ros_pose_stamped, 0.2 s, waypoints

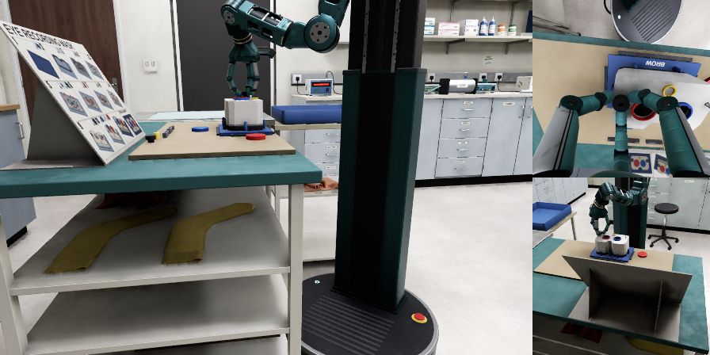R 139 -358 988, 0 0 -100, 94 35 0, 25, tips 0 -21 152, 18 10 152, -18 10 152. Base. Camera 1046 402 1014, -77 -58 -26, -60 80 -1
pose: {position: {x: 0.1390, y: -0.3579, z: 0.9876}, orientation: {x: -0.572, y: -0.820, z: -0.001, w: 0.001}}
gripper: {position: 0.0245}
thumb: {thumb_x: 0.0000, thumb_y: -0.0211, thumb_z: 0.1517}
index: {index_x: 0.0176, index_y: 0.0101, index_z: 0.1522}
middle: {middle_x: -0.0175, middle_y: 0.0101, middle_z: 0.1522}
base: {forward: 0.0000, left: 0.0000, turn_left: 0.000}

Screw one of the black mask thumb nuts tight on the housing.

pose: {position: {x: 0.1385, y: -0.3571, z: 0.9875}, orientation: {x: -0.348, y: -0.937, z: -0.001, w: 0.001}}
gripper: {position: 0.0248}
thumb: {thumb_x: 0.0000, thumb_y: -0.0205, thumb_z: 0.1517}
index: {index_x: 0.0171, index_y: 0.0103, index_z: 0.1521}
middle: {middle_x: -0.0169, middle_y: 0.0102, middle_z: 0.1520}
base: {forward: 0.0001, left: 0.0000, turn_left: 0.000}
